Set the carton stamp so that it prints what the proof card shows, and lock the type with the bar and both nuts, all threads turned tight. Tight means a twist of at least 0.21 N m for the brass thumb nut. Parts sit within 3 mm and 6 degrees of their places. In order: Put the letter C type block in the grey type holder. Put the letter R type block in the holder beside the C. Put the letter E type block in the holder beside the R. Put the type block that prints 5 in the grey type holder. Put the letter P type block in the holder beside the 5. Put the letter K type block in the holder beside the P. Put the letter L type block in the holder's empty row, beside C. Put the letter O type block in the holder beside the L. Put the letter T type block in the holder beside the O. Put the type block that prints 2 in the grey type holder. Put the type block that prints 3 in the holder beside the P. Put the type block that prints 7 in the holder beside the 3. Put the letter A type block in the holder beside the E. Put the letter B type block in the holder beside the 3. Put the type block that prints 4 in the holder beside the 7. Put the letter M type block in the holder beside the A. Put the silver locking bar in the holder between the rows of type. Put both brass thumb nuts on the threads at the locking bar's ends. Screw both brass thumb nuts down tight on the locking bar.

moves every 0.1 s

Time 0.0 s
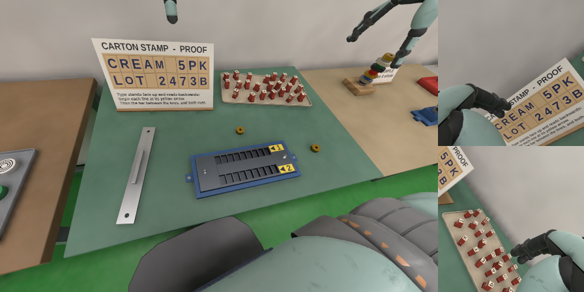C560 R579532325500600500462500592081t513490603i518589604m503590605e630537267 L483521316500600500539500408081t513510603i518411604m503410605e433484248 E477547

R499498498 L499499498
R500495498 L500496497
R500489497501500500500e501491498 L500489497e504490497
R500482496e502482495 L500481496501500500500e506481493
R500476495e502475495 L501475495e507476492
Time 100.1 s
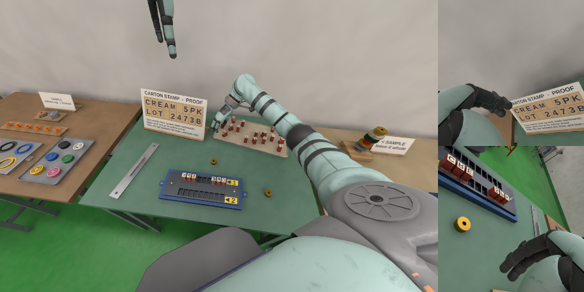C552 R506618371487598514422499437026t513520605i520559605m506559606e567584322 L475528334500600500540500408081t513510603i520411604m505411605e433489257 E477547

R534497548505520501500
R531501546505517501500
R527507540504514501500
R517515525503509500500
R507520510
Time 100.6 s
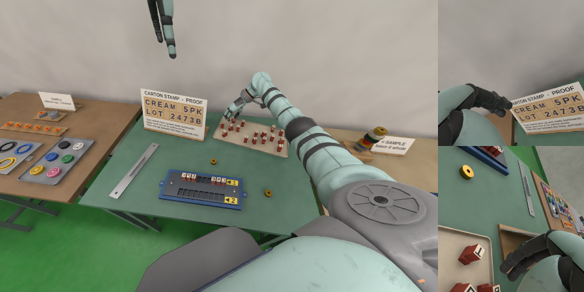C552 R520623392490597522409500459026t513520605i520559605m506559606e565579325 L475528334500600500540500408081t513510603i520411604m505411605e433489256 E477547

R501514502
hold
hold
hold
hold
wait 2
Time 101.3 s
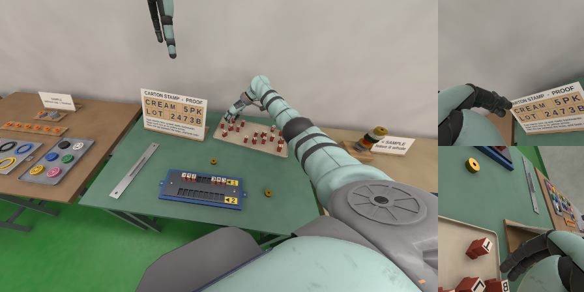C552 R520625393490597523409500459026t513520605i520559605m506559606e563579325 L475528334500600500540500408081t513510603i520411604m505411605e433489256 E477547

R499497497
hold
hold
hold
R500503498
R500509497500501500500
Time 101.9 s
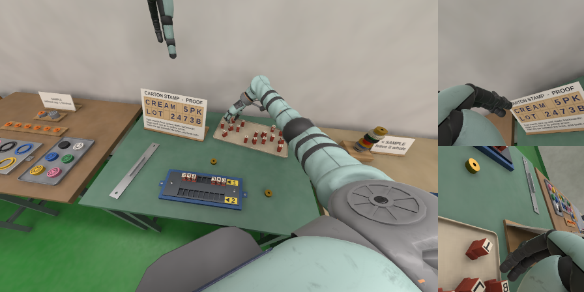C552 R520626392490597523409500458026t513520605i520559605m506559606e563580325 L475528334500600500540500408081t513510603i520411604m505411605e433489257 E477547

R500514497
R500517497499501500500
R499517498
R499514499
R499506499
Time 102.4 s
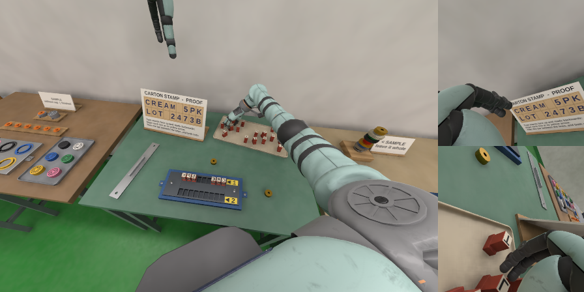C552 R520635392490597521408500460026t513520605i520559605m506559606e559581325 L475528334500600500540500408081t513510603i520411604m505411605e433489256 E477547

hold
hold
R500498497
hold
Rt500504500i500497500m500496500
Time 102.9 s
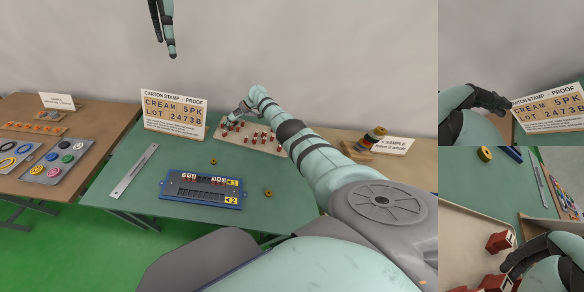C552 R520636392490597522408500460026t513520605i520559605m506559606e558581325 L475528334500600500540500408081t513510603i520411604m505411605e433489256 E477547

Rt500506500i500495500m500494500
Rt500506500i500495500m500494500
Rt500505500i500495500m500494500
Rt500502500i500495500m500494500
Ri500499499m500498499
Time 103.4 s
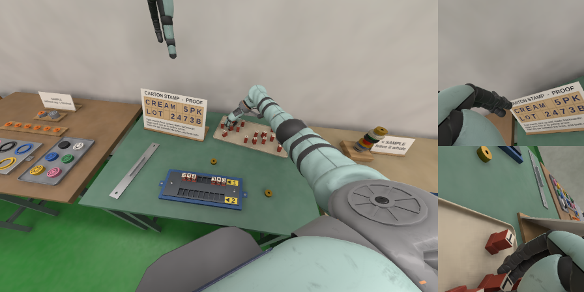C552 R520636392490597522408500460015t513524605i520553606m506552606e558581325 L475528334500600500540500408081t513510603i520411604m505411605e433489257 E477547

Rt500508498i499497499m499497498
Rt501515495i499495498m499495497
R500496498t501518494i499493498m499492497
R500485498m500492496
R499473496i499492497m500491496
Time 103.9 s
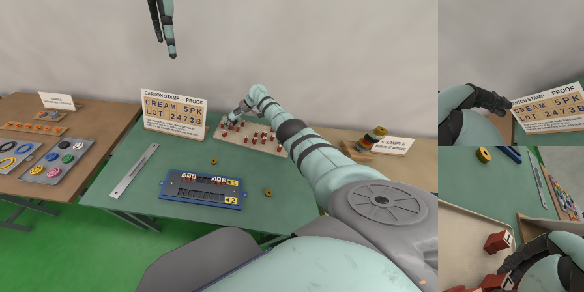C552 R520634393490597522408500460013t513526604i520552605m505552606e560581325 L475528334500600500540500408081t513510603i520411604m505411605e433489256 E477547

R497464487500496499500
R496460476499492498500
R493469460497488496500
R490481446496484495500
R489489439496482494500
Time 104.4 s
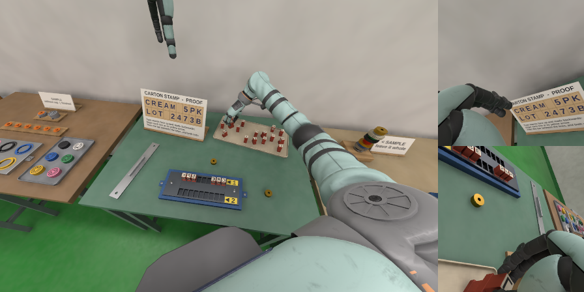C552 R517618376493598518417504445013t513526604i520552605m506552605e573584321 L475528334500600500540500408081t513510603i520411604m505411605e433489257 E477547

R489492438496480493500
R488493438497479493500
R488494438497478492500
R488494437497477492500
R488495437498478492500
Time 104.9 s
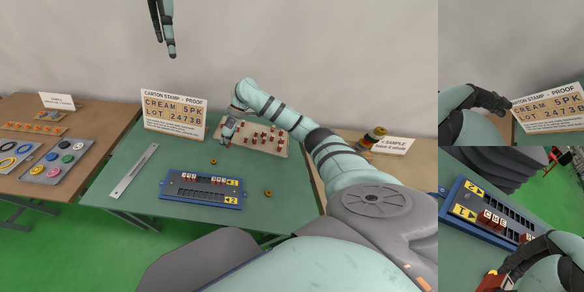C552 R512615343502599514445512417013t513526604i520552605m506552605e580583319 L475528334500600500540500408081t513510603i520411604m505411605e433489257 E477547

R489495438499479492500
R489496438500479492500
R488497437500480493500
R488500438500482493500e477503506
R489507443501484494500e474510503
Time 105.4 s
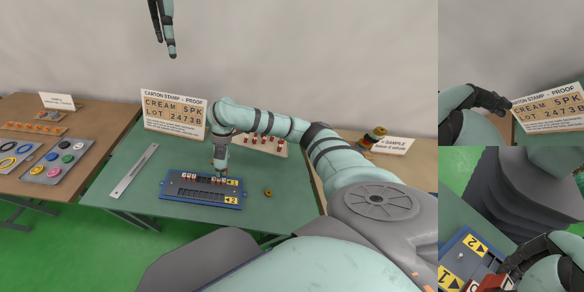C552 R507614310511598518482520404013t513526604i520552605m506552605e574581322 L475528334500600500540500408081t513510603i520411604m505411605e433489257 E477547

R491514451501487496500e476515500
R494520468500492498500e485519495
R497522486499497499500e494520491
R499514496
R500505499500500500500
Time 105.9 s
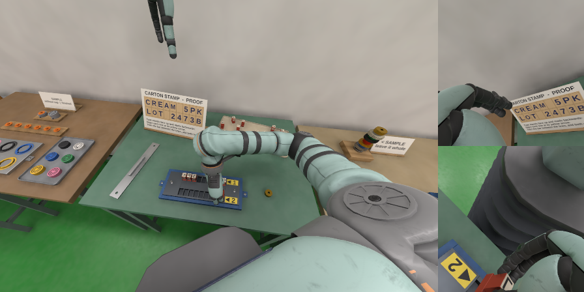C552 R505624296512597520495521402013t513526604i520552605m506552605e567589320 L475528334500600500540500408081t513510603i520411604m505411605e434489257 E477547

hold
hold
R500505500498499501500
R502511501495497501500
R503512501
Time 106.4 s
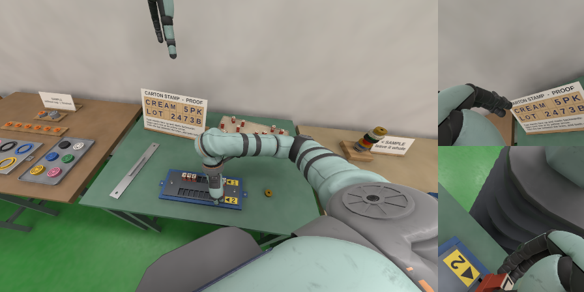C552 R505627296511598517497517402013t513526604i520552605m506552605e569592318 L475528334500600500540500408081t513510603i520411604m505411605e434489257 E477547

R502510501
R500506500
R499503499
R498501497
R497500497
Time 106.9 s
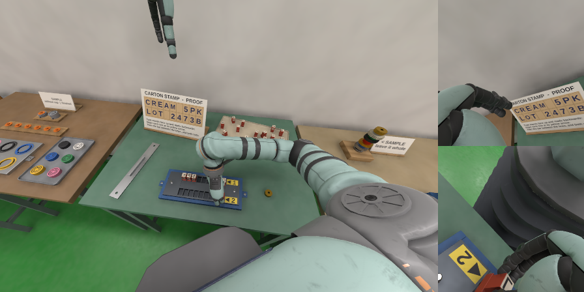C552 R505631296511598516498517401013t513526604i520552605m506552605e569594316 L475528334500600500540500408081t513510603i520411604m505411605e434489257 E477547

R497500497
R497500497500500501500
R501500499497501508500t502517494i499493498
R505501501493503515500e526521476
R508503502491503519500
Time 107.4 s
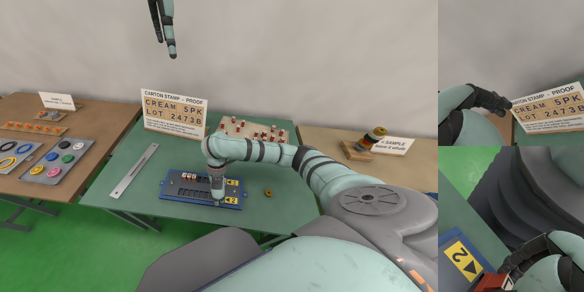C552 R505632296500599511494511401013t513526604i520552605m506551605e574599311 L475528334500600500540500408081t513510603i520411604m505411605e434489257 E477547

R509504503491502520500
R508505502493501516500
R505504501495501511500
R502502501497500506500
R500501500
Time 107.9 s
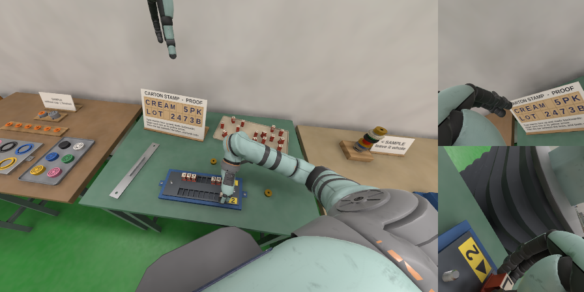C552 R508634298475597499491497400013t513526604i520552605m506551605e584607299 L475528334500600500540500408081t513510603i520411604m505411605e433489257 E477547

hold
hold
hold
hold
hold
R500500499
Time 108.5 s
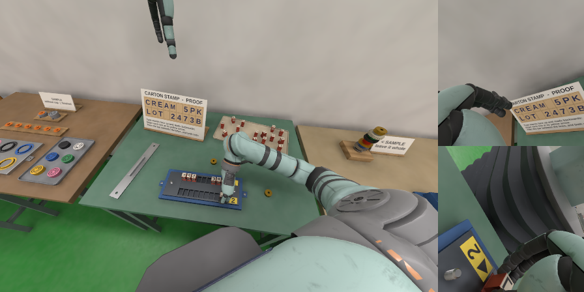C552 R508634298475597499491497400013t513526604i520552605m506551605e584607299 L475528334500600500540500408081t513510603i520411604m505411605e433489257 E477547

hold
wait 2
Rt501509497i499496499m499496498
Rt500499500i500499500m500499500
Ri500501500m500501500
Rt500499500i500502500m500501500
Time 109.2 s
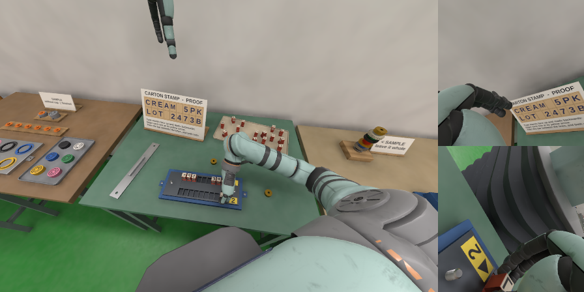C552 R508635298475597499491497400015t513525604i520553605m506552606e584607299 L475528334500600500540500408081t513510603i520411604m505411605e433489257 E477547

Rt500498500i500502500m500502500
Rt500497500i500503500m500503500
Rt500496500i500504500m500506500
Rm500504500
hold
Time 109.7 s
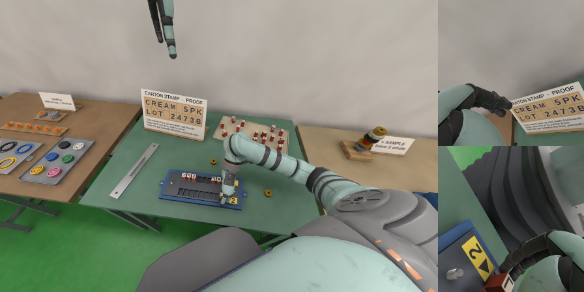C552 R508635298475597499491497400025t513521604i520558605m506558606e584607299 L475528334500600500540500408081t513510603i520411604m505411605e433489257 E477547

hold
R499492499
R499480499
R502473508500508499500e506488509
R506473524500523498500e514488503
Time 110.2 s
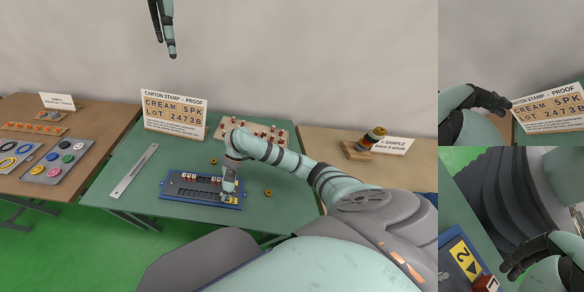C552 R508628299475597500487497401026t513520604i520558605m506559606e585603302 L475528334500600500540500408081t513510603i520411604m505411605e433489257 E477547

R510478537500534497500e520490498
R512485543499540497500e519494493
R511491543498542497500e516497490
R510494541499542497500e513499489
R509495539499542497500e510501490
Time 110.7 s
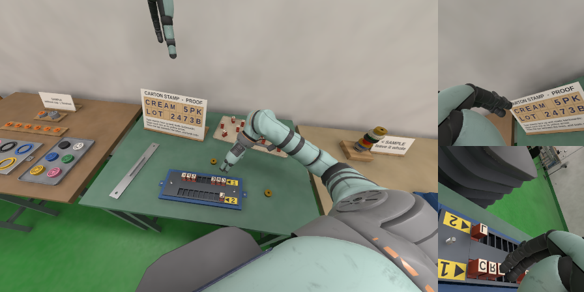C552 R514621322486598512424497436026t513520604i520558605m506559606e595600298 L475528334500600500540500408081t513510603i520411604m505411605e433489257 E477547

R509495538498543498500e507502492
R509496537498543498500e505502494
R509496537498543499500e502501497
R509496537497543499500e499501499
R509496537497543500500e495502502
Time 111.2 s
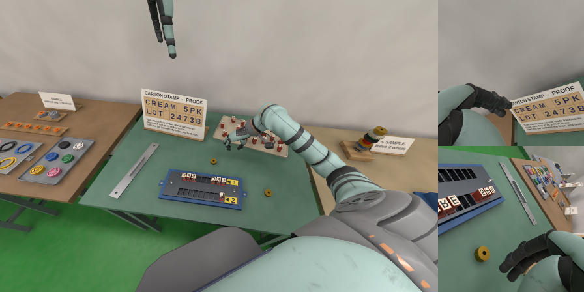C552 R520619344500599512401499511026t513520604i520558605m506559606e597600296 L475528334500600500540500408081t513510603i520411604m505411605e433489257 E477547

R509496536498543500500e493502505
R509497537498543500500e489502508
R509497538498543501500e485502511
R509497539498543502500e481502513
R510497541499543502500e477501516
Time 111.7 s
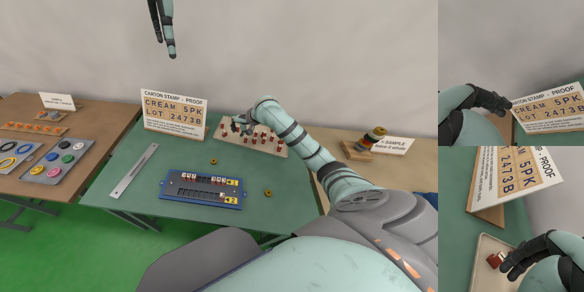C552 R525618365504600503440500580026t513520604i520558605m506559606e590600301 L475528334500600500540500408081t513510603i520411604m505411605e433489257 E477547

R511497544499543502500e472500519
R512501545500542502500
R512505546500539502500
R510511537500529501500
R505519520501515500500
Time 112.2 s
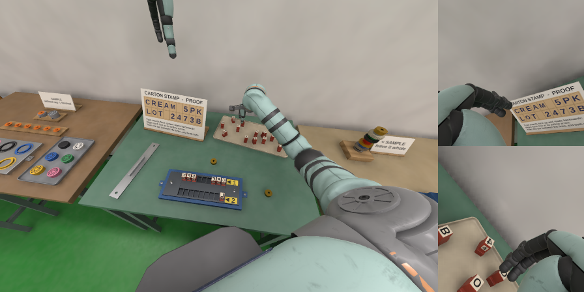C552 R532620389499600499508502600026t513520604i520558605m506559606e575599311 L475528334500600500540500408081t513510603i520411604m505411605e433489257 E477547

R501518507502506499500
R500508500
hold
R499499498
hold
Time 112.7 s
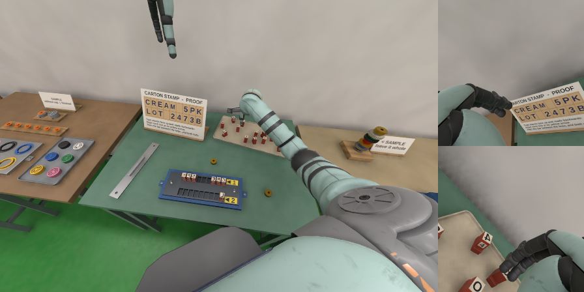C552 R532625391500600500513500599026t513520604i520558605m506559606e574600311 L475528334500600500540500408081t513510603i520411604m505411605e433489257 E477547

R498501499
R496505499
R495511500
R494516500
R494517499
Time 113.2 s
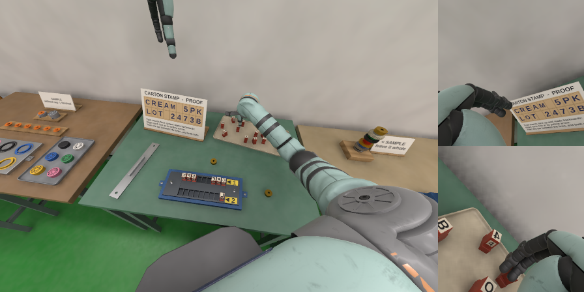C552 R531631392500600500513500599026t513520604i520558605m506559606e572601310 L475528334500600500540500408081t513510603i520411604m505411605e433489257 E477547

R496515499
R498510499
R499503499500500500500
hold
hold
hold
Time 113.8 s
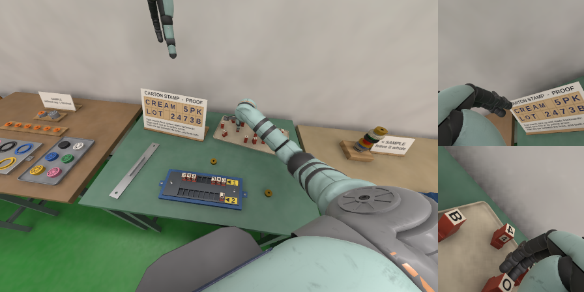C552 R530636392500600500513500599026t513520604i520558605m506559606e571602309 L475528334500600500540500408081t513510603i520411604m505411605e433489257 E477547

hold
Rt500505500i500495500m500494500
hold
Rt500505500i500494500m499494499
Rt500504500i500494500m499494499
Rt499499500i500494500m500496500
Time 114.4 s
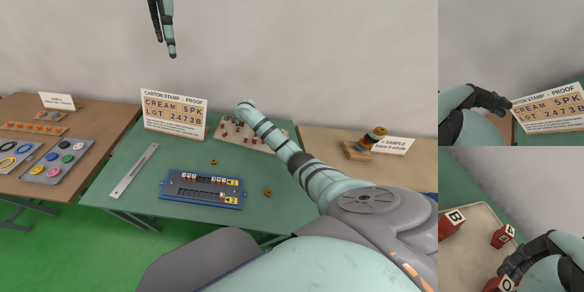C552 R530636392500600500513500599015t513524605i520552606m505552606e571602309 L475528334500600500540500408081t513510603i520411604m505411605e433489257 E477547

Rt500504499i499498499m500498499
Rt501512497i499497498m500497498
Rt502519494i499495497m500494497
R499492498i499493497
R499479498i499491498m499492497
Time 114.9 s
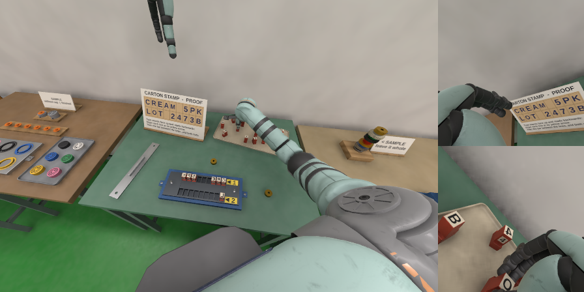C552 R530634392500600500513500599013t513526604i520552605m506552605e571602309 L475528334500600500540500408081t513510603i520411604m505411605e433489257 E477547

R498468493500494501500
R494461482499482502500i498491497
R491465468497470503500
R487476456496461504500
R485486451495457504500
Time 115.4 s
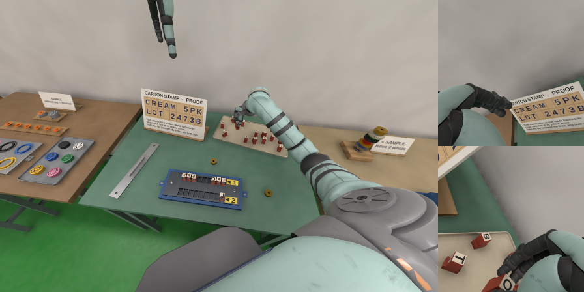C552 R525619377497600495465503593013t513526604i520552605m505551605e581600307 L475528334500600500540500408081t513510603i520411604m505411605e433489257 E477547

R484491452495456503500
R484493455494456502500
R485495457493455502500
R485495458493455501500
R485495459493456500500e494492510
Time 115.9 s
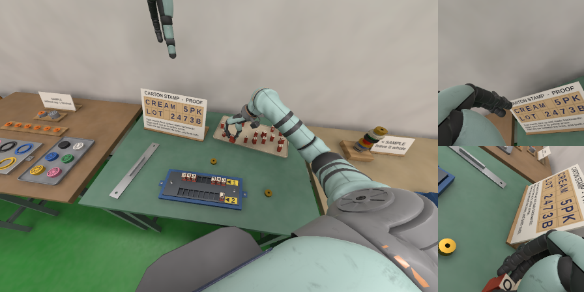C552 R517616353504599484407509536013t513526604i520552605m505551605e588597306 L475528334500600500540500408081t513510603i520411604m505411605e433489257 E477547

R485496459493456499500e489492513
R485495459494456498500e486490516
R484495458494456497500e483488518
R484496457495455496500e479487518
R484497456496455495500e476487518
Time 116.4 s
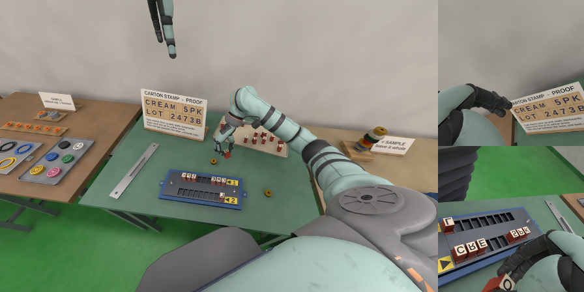C552 R510615331523596487412515455013t513526604i520552605m505551605e580592314 L475528334499600500540500408081t513510603i520411604m505411605e433489257 E477547

R484496454496456495500e472487518
R484497451497456494500e468488517
R483498449499456494500e463485517
R482503447499458494500e460485516
R483510447500461495500t500516495e457489511
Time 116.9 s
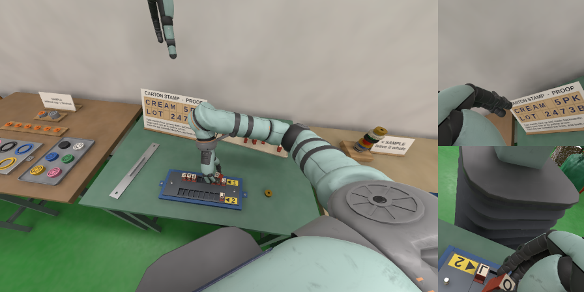C552 R502616305536593510474520406013t513526604i520552605m505551605e562584323 L475528334499600500540500408081t513510603i520411604m505411605e434489257 E477547

R488517459500470496500e464500503
R494523478500484498500
R498521491
R500510497500499500500
hold
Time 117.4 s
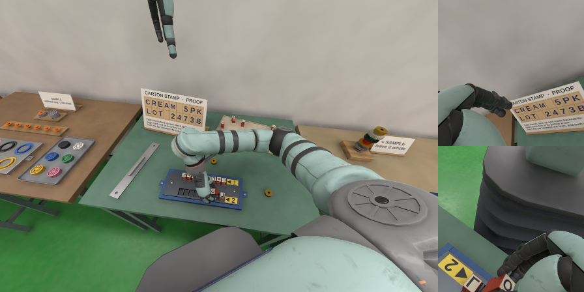C552 R500625297536591518496521402013t512526604i520551605m505551605e553587322 L475528334500600500540500408081t513510603i520411604m505411605e434489257 E477547

hold
hold
R501505499497498501500
R503511499495497502500
R503512500e504505497
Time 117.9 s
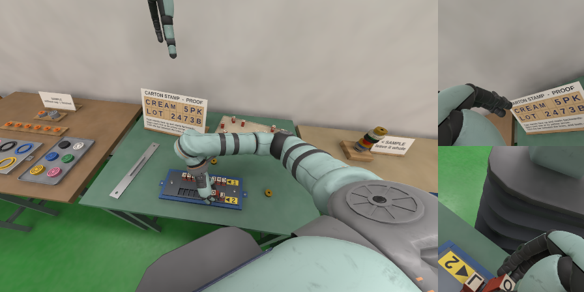C552 R500628297534593515498517401013t512526604i520551605m505551605e554590321 L475528334500600500540500408081t513510603i520411604m505411605e434489257 E477547

R502510501e502501499
R501506500
R500503498
R498501498
R497500498
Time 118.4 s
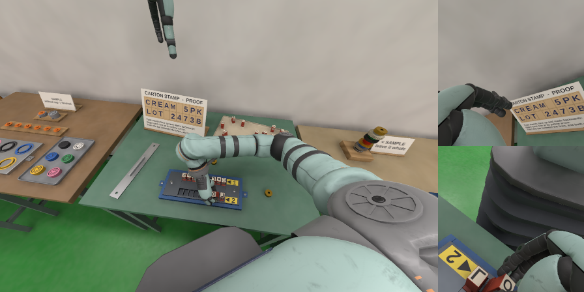C552 R500631297534593515498517401013t512526604i520551605m505551605e555591320 L475528334500600500540500408081t513510603i520411604m505411605e434489257 E477547

R497500497
R497500497499500501500
R501500499496501508500
R505501501493502515500
R508502502492503519500
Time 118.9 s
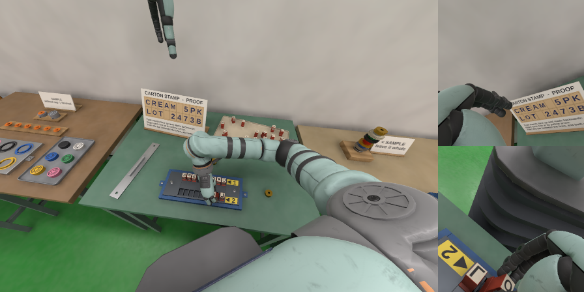C552 R500632297520598507494509401013t513526604i520551605m505551606e560595317 L475528334500600500540500408081t513510603i520411604m505411605e434489257 E477547

R509503502491502520500
R508504502492501516500
R505503502495500511500e515516482
R502502500498500506500e507511488
R500501499
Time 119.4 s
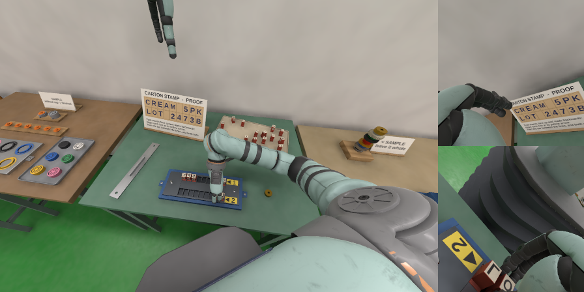C552 R503634298498600497492497400013t512526604i520551605m505551606e571605307 L475528334500600500540500408081t513510603i520411604m505411605e433489257 E477547

R499500499
R499499499500500500500
hold
hold
Rt502512496i499494498m500494497
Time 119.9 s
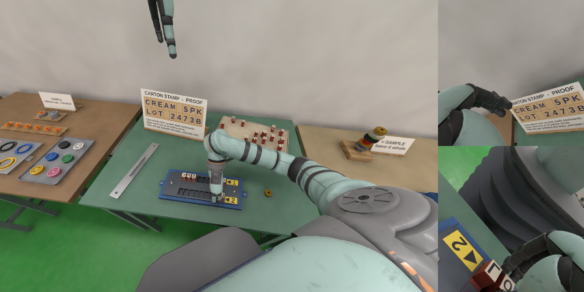C552 R503635298498600497492497400013t512526604i520551605m505551606e571605307 L475528334500600500540500408081t513510603i520411604m505411605e433489257 E477547

Rt500504499i500498499m500498499
Rt500499500i500501500m500501500
Rt500499500i500501500m500501500
R500499499t500499500i500502500m500502500
Rt500498500i500502500m500502500
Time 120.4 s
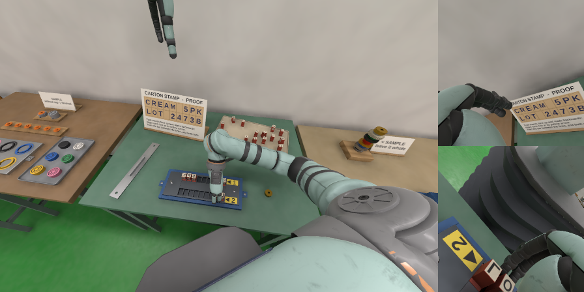C552 R503635298498600497492497400017t513523605i520554605m505553606e571605307 L475528334500600500540500408081t513510603i520411604m505411605e434489257 E477547

Rt500495500i500505500m500506500
Rt500496500
Rt500498500
hold
R500496499
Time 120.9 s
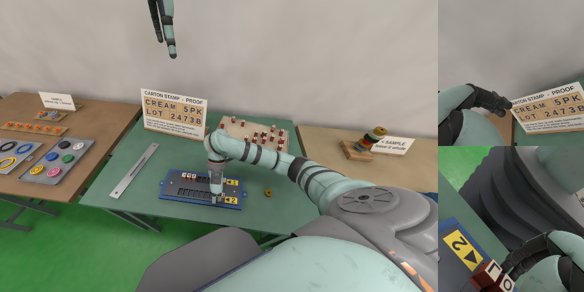C552 R503635298498600497492497400026t512520605i520558605m505559606e571605307 L475528334500600500540500408081t513510603i520411604m505411605e434489257 E477547

R500485499
R500474503500501500500
R502471521500506501500
R504473540501511503500
R507480553501515504500e510486507
